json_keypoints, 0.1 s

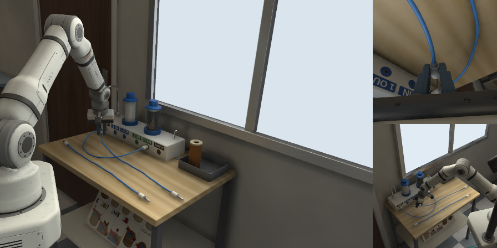R 402 563 67, 9 34 -94, -97 22 -1, 14. Camera 134 -813 616, 43 84 -33, 90 -43 8
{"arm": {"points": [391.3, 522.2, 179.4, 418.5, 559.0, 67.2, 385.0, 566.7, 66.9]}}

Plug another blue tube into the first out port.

{"arm": {"points": [389.1, 514.6, 182.0, 415.6, 549.1, 69.7, 396.7, 556.9, 69.6]}}
